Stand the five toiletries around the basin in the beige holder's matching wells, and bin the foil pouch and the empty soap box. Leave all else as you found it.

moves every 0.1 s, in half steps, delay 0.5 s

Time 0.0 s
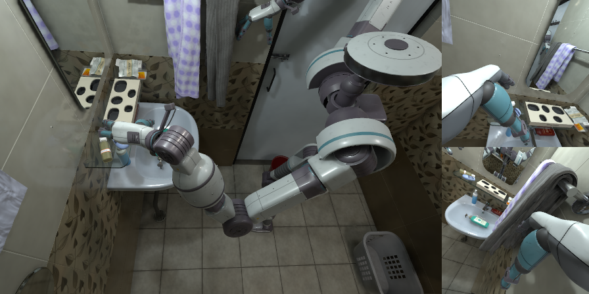C557 R555656504500600500401500511119t521486652i530630654m506630655e690570525 L441665378474564572596511525119t521513652i530370654m506370654e540730321

hold
L512512492496500504500
L528530480492502512500
L546550469486502518500
L563564459482502522500
L571570453480504524500
L573570451478506522500
L573568449476508518500
L571566449476510516500
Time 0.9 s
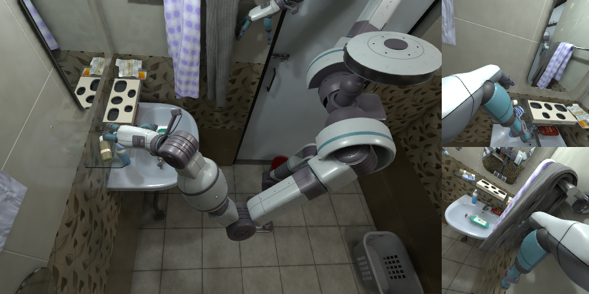C557 R555656504500600499401500511119t521486652i530630654m506630655e690570525 L446671374469567568595520524119t521513652i530370654m506370654e548737316

L571562445476510512500
L573556441476510508500
L573550437474512504500e597492427
L573544433472514498500e589476425
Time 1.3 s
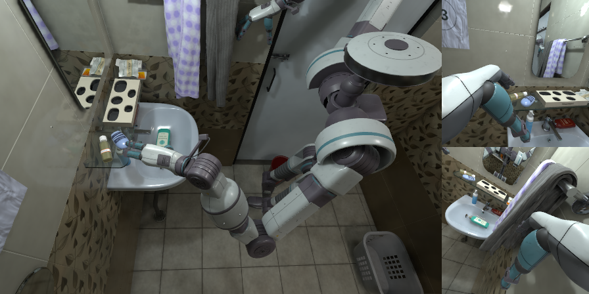C557 R556656504500600499401500511119t521486652i530630654m506630655e690570525 L462687363460572557591539515119t521513652i530370654m506370654e571749302

L571534433470516490500e571458419
L565524433470516484500
L559516435472516478500
L551504439474516472500
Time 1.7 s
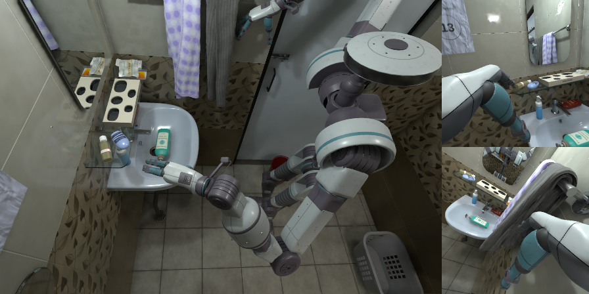C557 R555656504500600499401500511119t521486652i530630654m506630655e690570525 L478699350458578546588547500119t521514652i530370654m506370654e595751287

L543494443476514470500
L535490448476512468500
L531486452478510468500
L527482454480510466500
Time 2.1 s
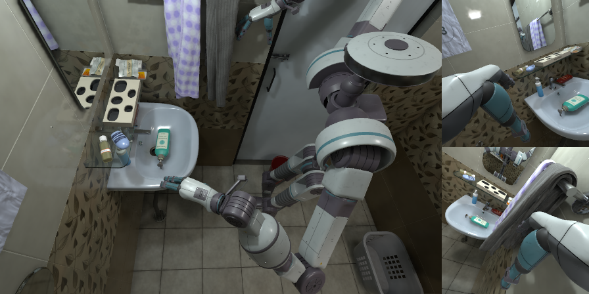C557 R556656504500600499401500511119t521486652i530630654m506630655e690570525 L493705336471590532591536480119t521514652i530370654m506370654e608741270

L527480456480510466500
L527480458480510466500
L525484460482508470500
L522484464482508472500
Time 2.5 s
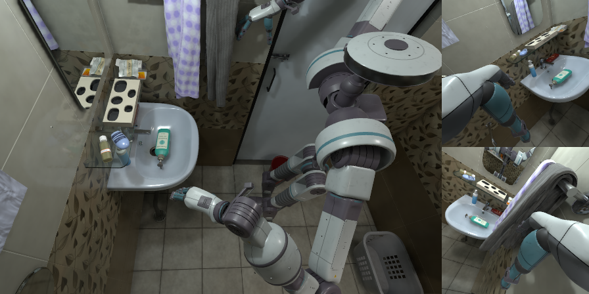C557 R555656504500600500401500511119t521486652i530630654m506630655e690570525 L503704324494598517594511468119t521514652i530370654m506370654e607722257

L518488470486508476500e498404470
L514490478490506482500e506410474
L510494486494502490500e508444484
hold
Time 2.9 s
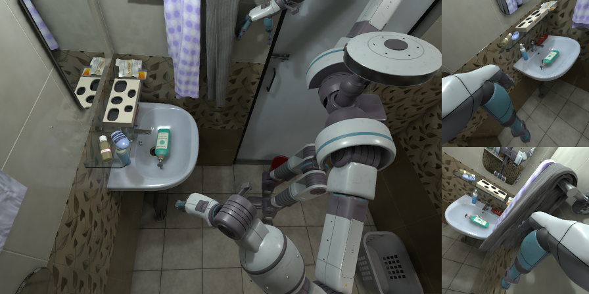C557 R555656504500600500401500511119t521486652i530630654m506630655e690570525 L510700314519598503591483461119t521514652i530370654m506370654e603702247

hold
L498498500500500500500
hold
hold
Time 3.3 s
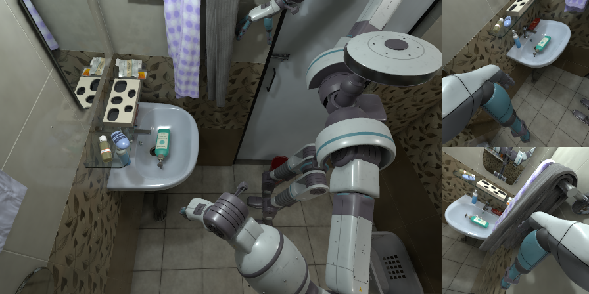C557 R555656504500600500401500511119t521486652i530630654m506630655e690570525 L514698309533594494586468460119t521514652i530370654m506370654e603684242

hold
B500501499
B500504497
B500507493
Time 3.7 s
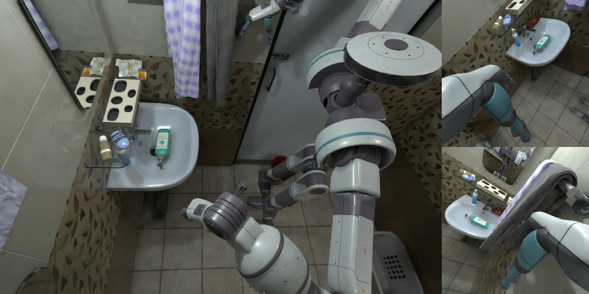C557 R555656504500600500401500511119t521486652i530630654m506630655e690570525 L514698309533594494586467460119t521514652i530370654m506370654e603684242

B500511489
B500515486
B500519484
L500502496 B500522481
B500524477
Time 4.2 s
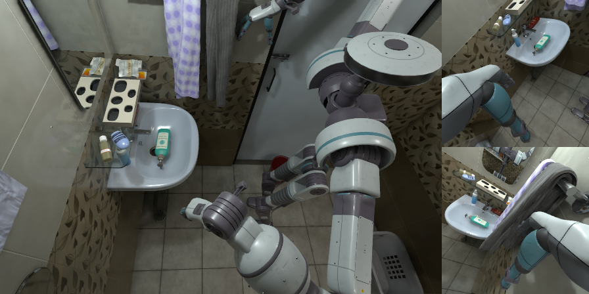C557 R556656504500600499401500512119t521486652i530630654m506630655e691570523 L513698309533594493585467459119t521514652i530370654m506370654e601684241

B501527474
B501530472
B501532471
B501534469
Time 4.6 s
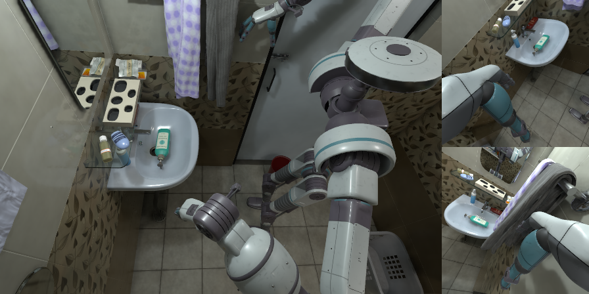C557 R560656500500600500401500517119t521486652i530630654m506630655e695570512 L507698307533594492583467455119t521514652i530370654m506370654e592684236

B501536467
B501537466
B501538465
B501538465
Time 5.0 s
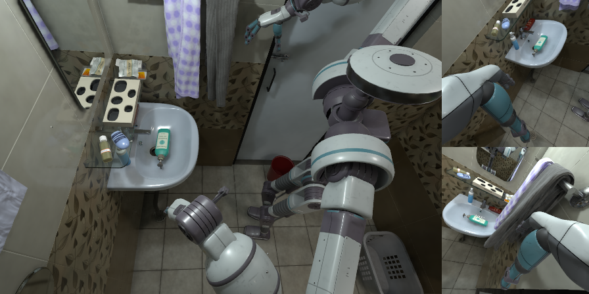C557 R566656494500600500403500525119t521486652i530630654m506630655e702570495 L497698306532594489579467448119t521514652i530370654m506370654e576684228

B501539464
B501539464
B501538465
B501537466
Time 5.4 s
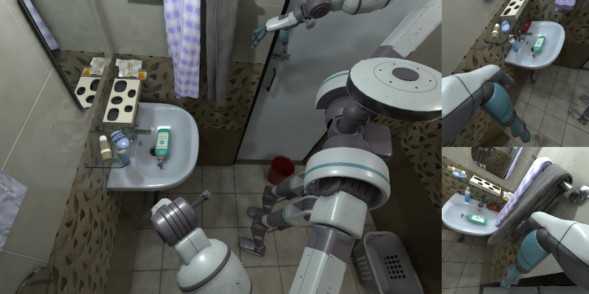C557 R573656485499600500406500535119t521486652i530630654m506630655e708570472 L485698305530594486573467440119t521514652i530370654m506370654e556684219

B501535467
B501534468
B500532470
B500530473
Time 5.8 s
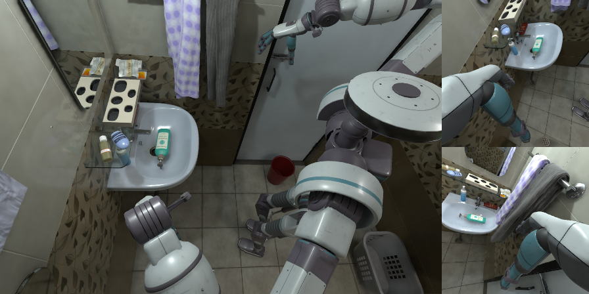C557 R579656475499600500411500545119t521486652i530630654m506630655e712570448 L472698306529594483566467433119t521514652i530370654m506370654e533684213

B500527475
B501525477
B501522480
B500519483
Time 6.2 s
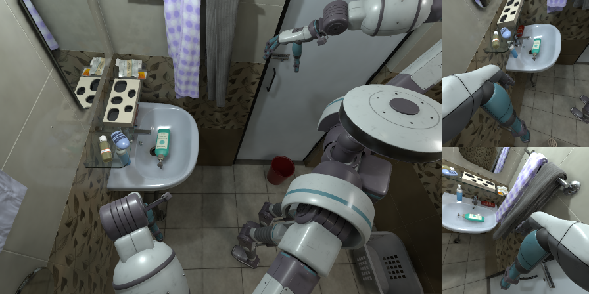C557 R583656466499600500415500553119t521486652i530630654m506630655e713570426 L461698308527594480559467426119t521514652i530370654m506370654e512684209

B500515486
B500511489
B500508493
B500504496
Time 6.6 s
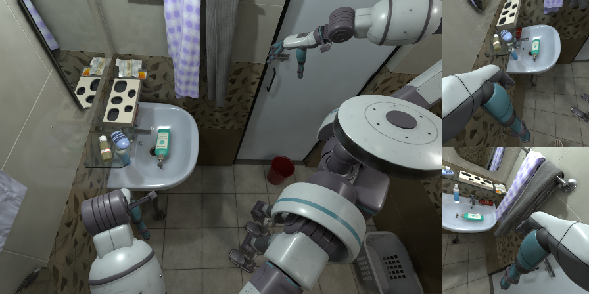C557 R586656459499600500419500559119t521486652i530630654m506630655e713570410 L452698310526594478554467422119t521514652i530370654m506370654e497684208

hold
hold
hold
hold
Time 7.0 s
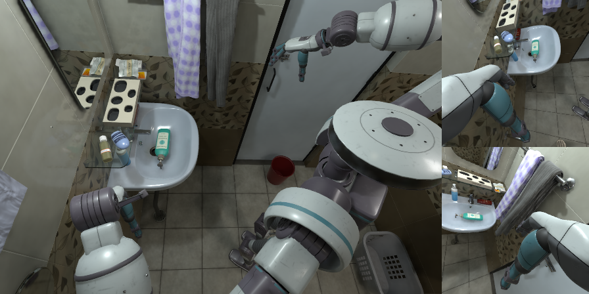C557 R587656455500600500421500562119t521486652i530630654m506630655e712570402 L448698311525594477551467421119t521514652i530370654m506370654e490684208

hold
hold
hold
hold
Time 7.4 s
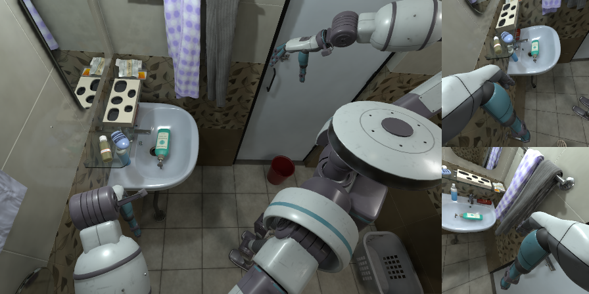C557 R587656456500600500422500562119t521486652i530630654m506630655e712570402 L448698312525594477551467421119t521514652i530370654m506370654e489684208

hold
hold
R500502502
R500504504500498500500
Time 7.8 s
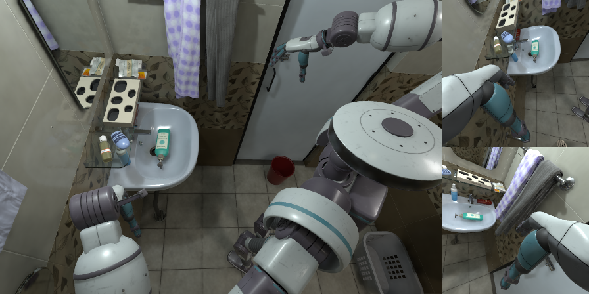C557 R587656455500600500422500562119t521486652i530630654m506630655e712570402 L448698311525594477551467421119t521514652i530370654m506370654e489684208

R500508508500496498500
R500512512502494498500
R500516516502492498500
R502520518502490498500
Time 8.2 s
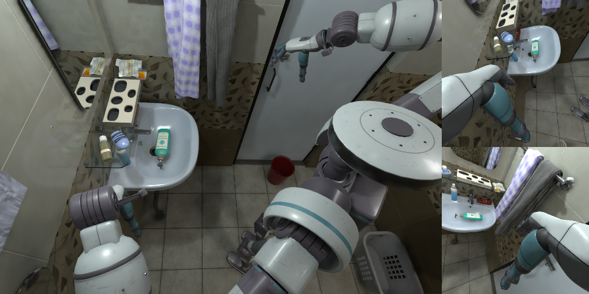C557 R587656456500600500422500562119t521486652i530630654m506630655e712570402 L448698311525594477551467421119t521514652i530370654m506370654e489684208

R502526522502488496500e507524544
R502530526502486496500e507528550
R502534528502486496500e505528550
R500536530504484496500e505530552
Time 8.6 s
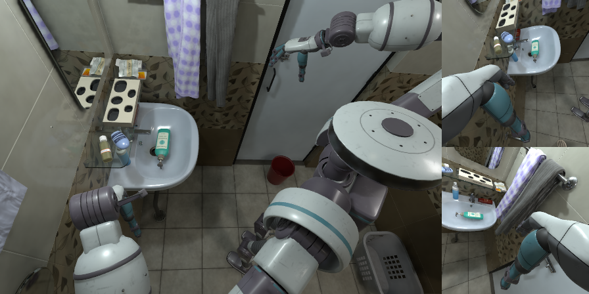C557 R587658458501600501419500559119t521486652i530630654m506630655e712571406 L448698311525594477551467421119t521514652i530370654m506370654e489684208

R500544530504484496500e503534558
R500550532504482496500e503538560
R500556532504480496500e501544560
R500562532504480496500e501550564
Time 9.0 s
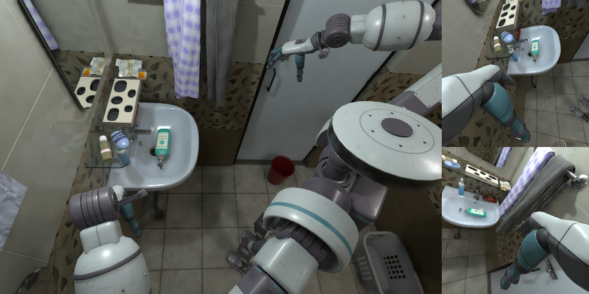C557 R588665463503600502414502550119t521486652i530630654m506630655e713577416 L448698311525594477551468421119t521514652i530370654m506370654e489684208

R500568532506478494500e499554566
R498572532506478494500e499558566
R498582530504476494500e495564566
R496584526506476496500e497568562
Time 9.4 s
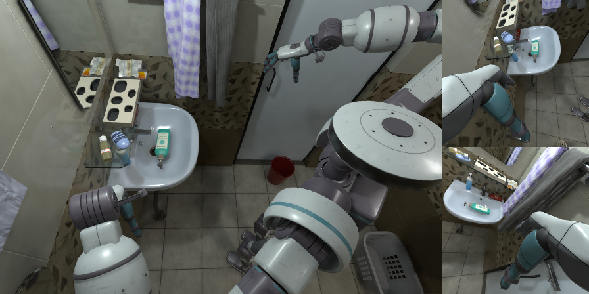C557 R588676470506600506407503538119t521486652i530630654m506630655e714586429 L448698311525594477551468421119t521514652i530370654m506370654e489684208

R496590522506476496500e497574560
R496594518506474496500e495578560
R496602514506474496500e491584558
R496602510506474496500e495586550
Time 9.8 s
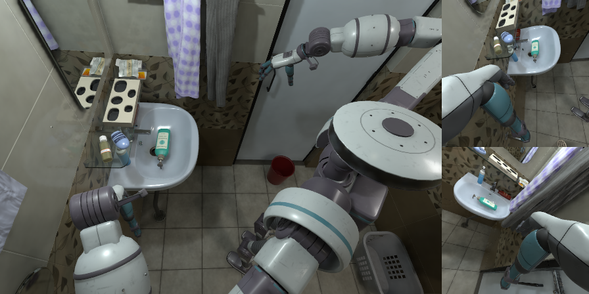C557 R587692477508599510403506521119t521486652i530630654m506630655e713599444 L448698311525594477551467421119t521514652i530370654m506370654e489684208

R496610502506474496500e489592548
R492608496506472496500e487590544
R492608490506472496500e485594540
R492612484506472498500e486596534
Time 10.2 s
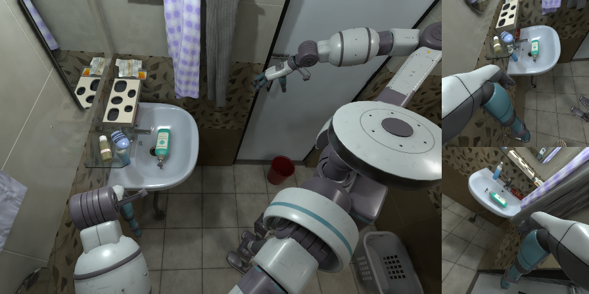C557 R586712482509598516400508503119t521486652i530630654m506630655e712616457 L448698311524594478551468420119t521514652i530370654m506370654e489684208

R492610478506474498500e490598526
R492608472506474498500
R490604466506472500500
R491598462504474500500
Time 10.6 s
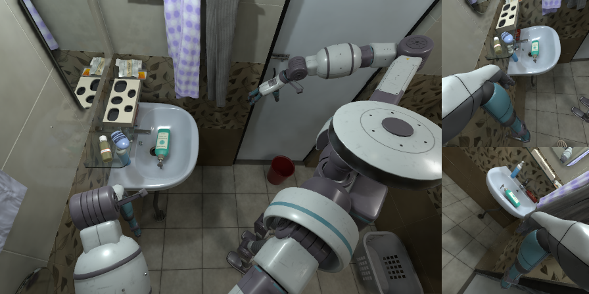C557 R585737482508597522402512482119t521486652i530630654m506630655e710637467 L448698311525594477551468421119t521514652i530370654m506370654e489684208

R491600456504474500500
R491594452504474500500
R491588448504476500500
R491580448504478502500
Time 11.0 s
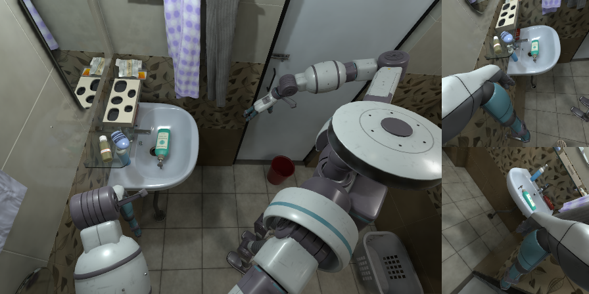C557 R583761476504596527408514463119t521486652i530630654m506630655e707658472 L448698312525594477551468421119t521514652i530370654m506370654e489684208

R491576448504478502500
R491568448504480502500
R491562448504482502500
R493556450502482504500
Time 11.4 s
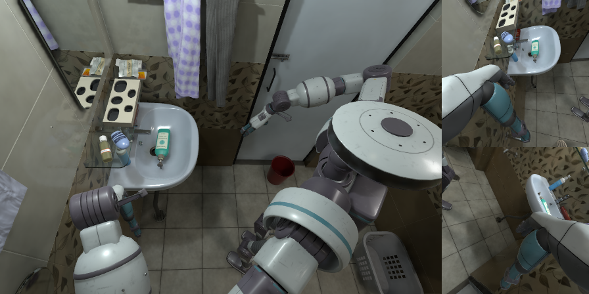C557 R581782466498595530417515446119t521486652i530630654m506630655e704678473 L448698311525594477551468421119t521514652i530370654m506370654e489684208

R493550454502484504500
R493542458502486502500
R493536462502488502500
R494530466502490502500
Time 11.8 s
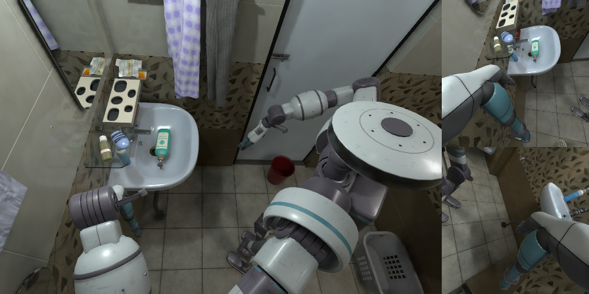C557 R578797455492594532426516435119t521486652i530630654m506630655e701693470 L448698311525594477551467421119t521514652i530370654m506370654e489684208

R496524472502492502500
R496518478500492502500
R498512484
R498506492500498500500
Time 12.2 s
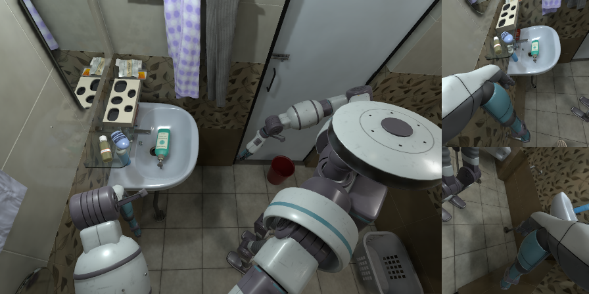C557 R577807445486594532433516427119t521486652i530630654m506630655e699703468 L448698311525594477551467421119t521514652i530370654m506370654e489684208

hold
R500500500
hold
hold
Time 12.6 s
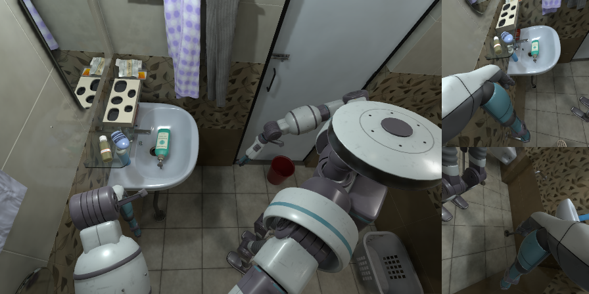C557 R576811440483593532437515424119t521486652i530630654m506630655e698707466 L448698311525594477551467421119t521514652i530370654m506370654e489684208

L506506524500498502500t500497501i500503501m500503500
L511512548498494502500t500496501i500505501m500505500
L513516568498492504500t500496501m500505500e463534554
L517518582500492504500t500496501i500505500m500505500e457562575
L519522592500492504500t500496501i500502500m500501500e455564587
R500502500 L521526600500490506500t500484503i500509502m500505501e455538583
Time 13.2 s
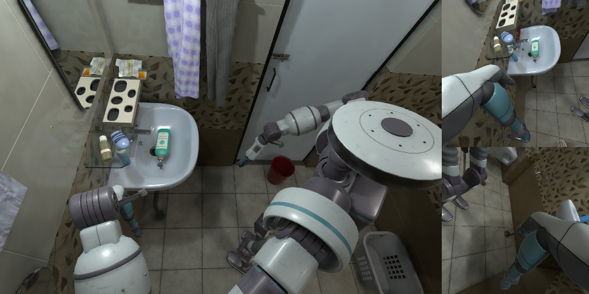C557 R576811440483593532437516424119t521486652i530630654m506630655e698708466 L448698312525594477552468421119t521514652i530370654m506370654e488683208

L523526604502490508500t500499500i500501500m500502500e459530583
L525530604504490506500t500497500i500503500m500502500e465540590
L525534604504490506500t500486501i500510501m500506500e467526584
L523534604504490506500t500503499i500498499m500501500e471518580
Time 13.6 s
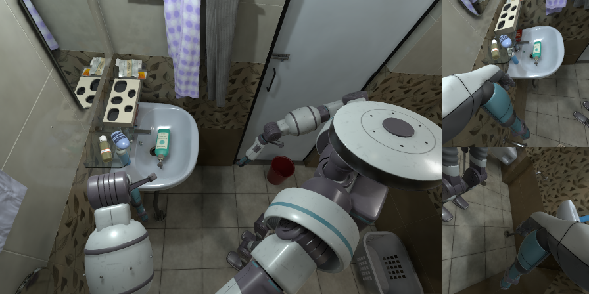C557 R576811440484593532437516424119t521486652i530630654m506630655e698708466 L452702327524595478557468424111t522508653i530378655m506376654e479694223

L521532602506490506500t500507498m500499500e479528584
L523538602508490506500
L523540600508492506500t500504499
L521540600510492506500
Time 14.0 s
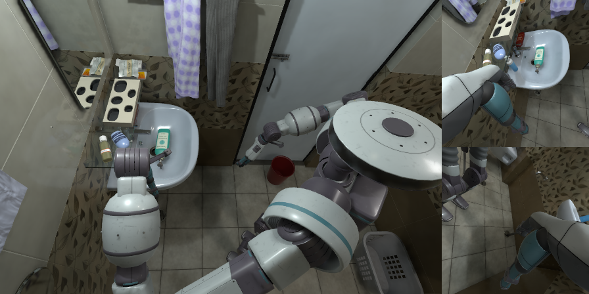C557 R576811440484593532437516424119t521486652i530630654m506630655e698708466 L456709350521596480564471429100t522501655i530382655m506379655e471700242

L521542598512492506500
L521546596512492506500
L521548596514494506500
L519550596516494506500
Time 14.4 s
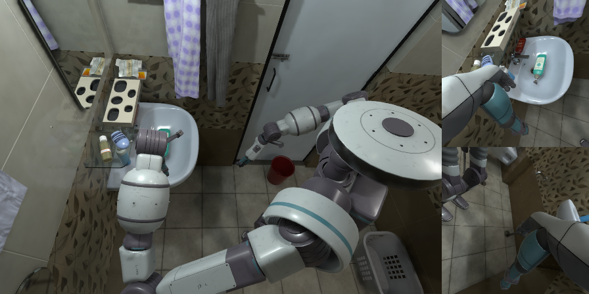C557 R576811440484593532437516424119t521486652i530630654m506630655e698708466 L461716373518597485570476433104t521505653i530380654m506380655e467708262

L515552594516492506500
L509552594516490506500
L501552594518488504500e523538554
L489552594518486504500
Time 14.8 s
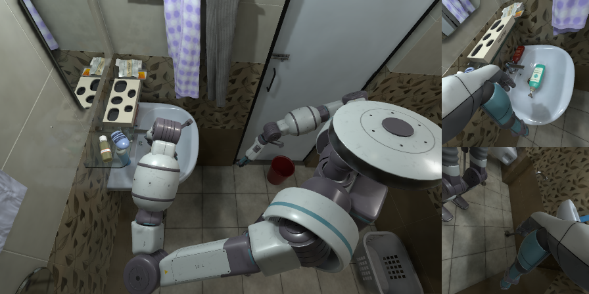C557 R576811440484593532437516424119t521486652i530630654m506630655e698708466 L465725395515599493575484436105t521505653i530379654m506379655e468717279

L477550594516482504500
L465548592516478502500
L453546589516476500500
L443544583514474500500e525518562
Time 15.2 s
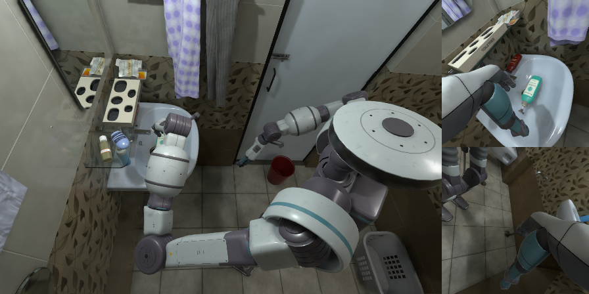C557 R576811440484593532437516424119t521486652i530630654m506630655e698708466 L467736416511599505579494439105t521505653i530379654m506379655e473726293

L435540579514470500500e523510564
L427536575514468498500e523506566
L419534569514468496500e523500568
L413532565512466496500e523494572
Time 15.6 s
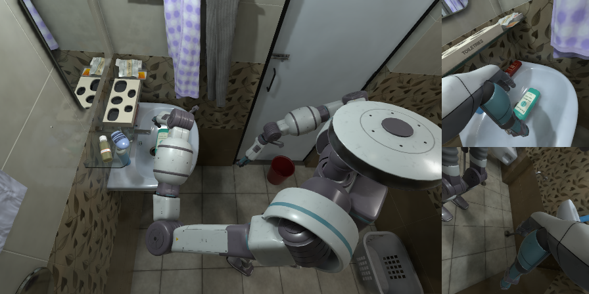C557 R576811440484593532437516424119t521486652i530630654m506630655e698708466 L461746437508598517587501451105t521505653i530379654m506379655e479732308

L409526561510466496500e521482578
L409526561508468498500e519472584
L413522561502472502500e519458592
L427518563494480510500e521444600
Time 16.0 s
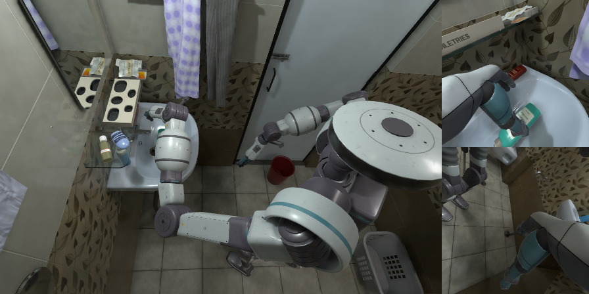C557 R576811440484593532437516424119t521486652i530630654m506630655e698708466 L447754455505596527596503471105t521505653i530379654m506379655e483732323

L445510559488486514500e523436598
L461506549486492514500
L474508532490496512500
L486504512
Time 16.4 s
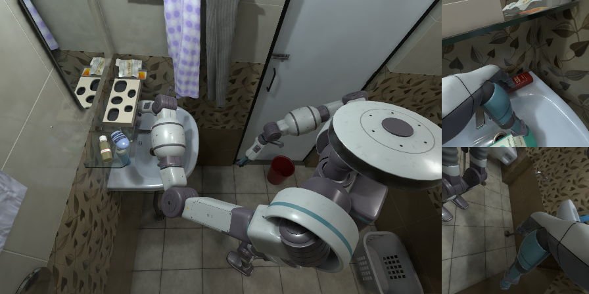C557 R576811440484593533437516424119t521486652i530630654m506630655e698708466 L428759470501594534600501494105t521505653i530379654m506379655e487725343

hold
hold
hold
hold
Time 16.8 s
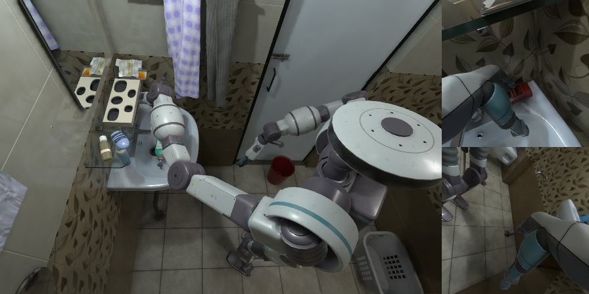C557 R576811440484593532437516424119t521486652i530630654m506630655e698708466 L418760482491596525600509501105t521505653i530379654m506379655e492712361

L500502502498500500500
hold
L500500500
hold
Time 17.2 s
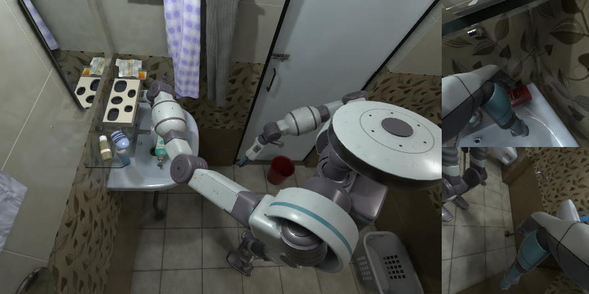C557 R576811440484593532437516424119t521486652i530630654m506630655e698708466 L416761482489596525599511502105t521505653i530379654m506379655e492712362

hold
hold
Lt500501500i500499500m500499500
L498504500500498498500t500504500i500496500m500495500
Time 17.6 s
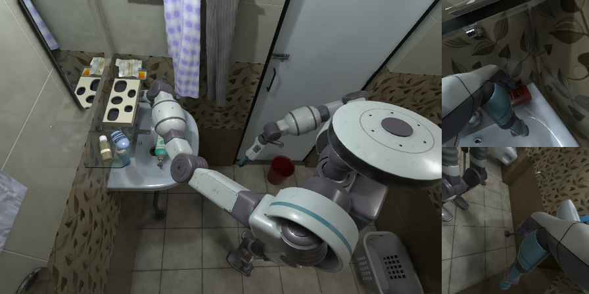C557 R576811440483593532437515424119t521486652i530630654m506630655e698708466 L416761483489597524599511502105t521505653i530379654m506379655e493712362

L496508500500496496500t500507499i500494500m500492500
L494510500500496496500t500507498i500493499m500492499
L494510500500496496500t500505499m500495500
L494510500500496496500m500498500
L496508502500496498500e500486508
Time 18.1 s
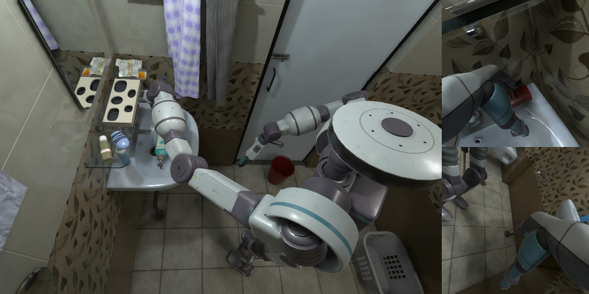C557 R576811440484593532437515424119t521486652i530630654m506630655e698708466 L416761482489597524599510502107t521506653i530378654m506379655e493712363

L498508500500496498500e496484506
L498508500e498488504
L498510500e498490502
L500512500e498494502
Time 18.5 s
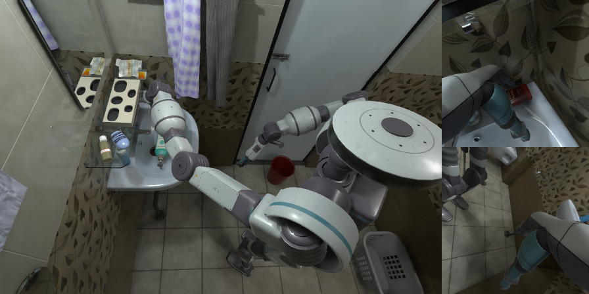C557 R576811440484593532437515424119t521486652i530630654m506630655e698708466 L415763482492597524600507505119t521514652i530371653m506370654e494710365

L500510500e496494500
L500510500e496496500
L498510500e498498502
L498510500
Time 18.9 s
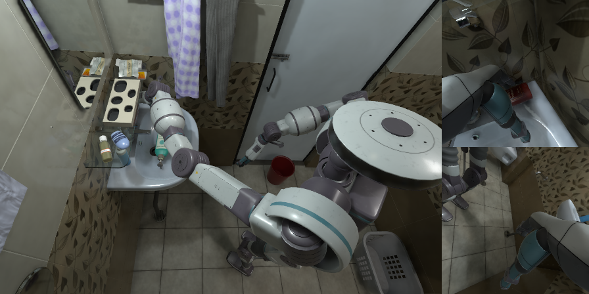C557 R576811440483593532437515424119t521486652i530630654m506630655e698708466 L414765483493597524600506507119t521514652i530370653m506370655e493707366

L500510500
L500500500
hold
Lm499503500
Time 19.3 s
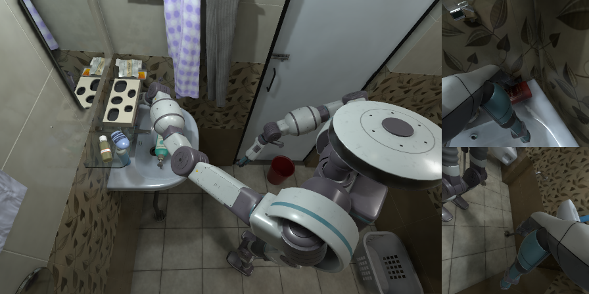C557 R576811440484593532437515424119t521486652i530630654m506630655e698708466 L414767483493597523600506507119t521514652i530370653m506369654e493706366

hold
hold
Lm500502501
L502500500
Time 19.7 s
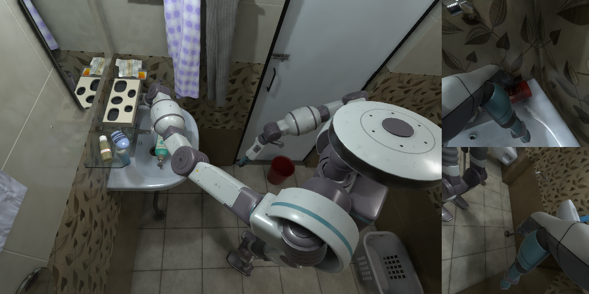C557 R576811440484593532437515424119t521486652i530630654m506630655e698708466 L414768482492597523600506507119t521514652i530370653m506368654e493706366

L510500500
L518502502
L528502502500498498500
L538502503
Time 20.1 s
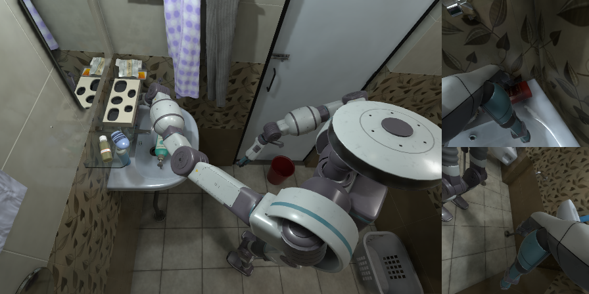C557 R576811440484593532437515424119t521486652i530630654m506630655e698708466 L414768483492597523600506507119t521514652i530370653m506370654e493706366

L542504503
L538502503
L518490496504500500500
L496478486508502502500
